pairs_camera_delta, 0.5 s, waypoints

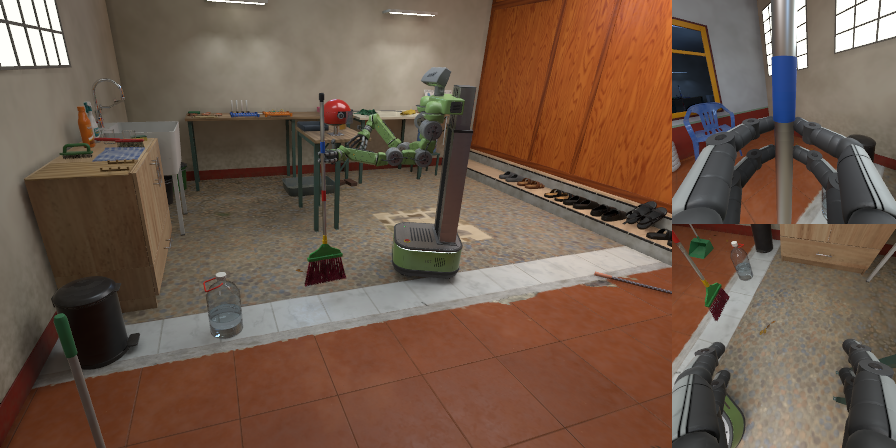R 140 -550 2721, -56 82 -7, -58 -33 75, 126, tips 18 -74 147, 18 74 147, -18 74 147, -18 -74 147. L -68 -358 2037, -44 25 -86, -90 -9 43, 14, tips 18 15 146, 18 -16 146, -18 -15 146, -18 16 146. Base. Camera 1347, 2 -92 -39

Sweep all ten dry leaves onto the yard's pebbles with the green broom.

R: position x=+1 y=-1 z=+2 rotation rx=+0.0 ry=+0.0 rz=-0.2 thumb thumb_x=+0 thumb_y=-1 thumb_z=+0 index index_x=+0 index_y=+1 index_z=+0 middle middle_x=+0 middle_y=+1 middle_z=+0 ring ring_x=+0 ring_y=+0 ring_z=+0 | L: position x=+1 y=-3 z=+1 rotation rx=-0.3 ry=+0.0 rz=+0.0 grip=-14 thumb thumb_x=+0 thumb_y=-27 thumb_z=-14 index index_x=+1 index_y=+38 index_z=-24 middle middle_x=+1 middle_y=+35 middle_z=-21 ring ring_x=+1 ring_y=-35 ring_z=-20 | base forward=+7 left=+14 turn_left=+0.0
